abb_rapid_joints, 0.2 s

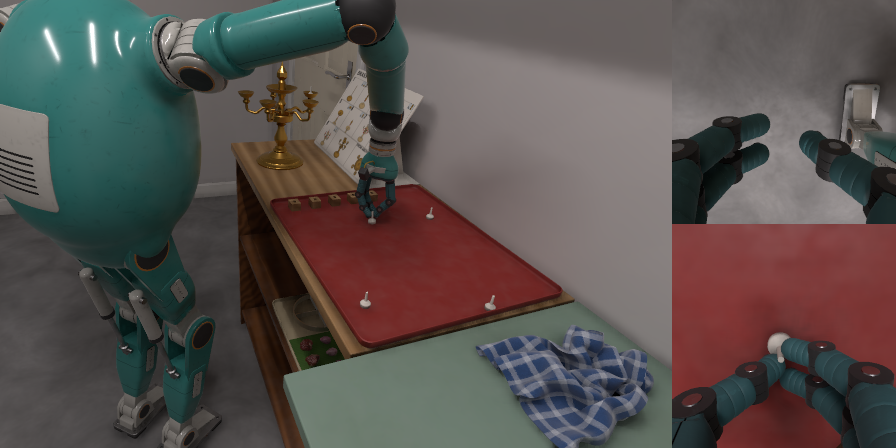R joints 50 114 -83 115 97 -47 -73, 248 -532 858, 1 0 -100, 10 99 0, 0, tips 0 -8 146, 12 6 147, -12 4 146. L joints 24 44 -98 71 -158 27 -7, 131 330 428, 1 0 -100, 0 -100 0, 20, tips 0 19 146, 12 -18 147, -12 -18 147. Torso joints 487. Base. Camera -640 -818 1314, 81 35 -48, 43 -90 8
T_ROB_R: MoveAbsJ [49.7,114.4,-82.7,115.4,97.5,-46.7,-72.8], vmax, fine, tool0;
T_ROB_R: g_MoveTo 0.0;
T_ROB_R: Set_thumb [0.0,-7.8,145.5];
T_ROB_R: Set_index [11.5,6.4,147.1];
T_ROB_R: Set_middle [-11.5,4.0,146.3];
T_ROB_L: MoveAbsJ [23.8,43.7,-97.7,70.5,-157.6,27.1,-7.5], vmax, fine, tool0;
T_ROB_L: g_MoveTo 19.9;
T_ROB_L: Set_thumb [0.0,19.3,145.5];
T_ROB_L: Set_index [11.5,-17.7,146.8];
T_ROB_L: Set_middle [-11.5,-17.7,146.8];
Set_torso [487.2];
Set_base [0.0,0.0,0.0];

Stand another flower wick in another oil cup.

T_ROB_R: MoveAbsJ [50.5,116.3,-81.5,116.4,99.1,-48.5,-73.7], vmax, fine, tool0;
T_ROB_R: g_MoveTo 0.5;
T_ROB_R: Set_thumb [0.0,-1.7,141.9];
T_ROB_R: Set_index [11.5,-1.2,143.6];
T_ROB_R: Set_middle [-11.5,-0.5,143.8];
T_ROB_L: g_MoveTo 20.3;
T_ROB_L: Set_thumb [0.0,19.3,145.2];
T_ROB_L: Set_index [11.5,-17.9,146.8];
T_ROB_L: Set_middle [-11.5,-17.9,146.8];
Set_base [0.1,-0.1,0.0];
